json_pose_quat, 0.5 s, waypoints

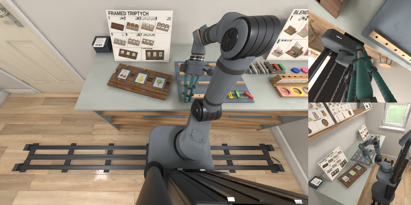R 292 -4 67, -63 8 -77, 73 -26 -63, 18. Base. Camera 4 171 564, 46 1 -89, 3 -100 0
{"arm": {"position": [0.292, -0.004, 0.067], "rotation": [0.236, -0.755, -0.562, 0.243], "gripper": 0.018}, "base": [0.000, 0.000, 0.000]}

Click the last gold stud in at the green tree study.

{"arm": {"position": [0.336, -0.029, 0.115], "rotation": [0.066, -0.904, -0.374, 0.196], "gripper": 0.016}}
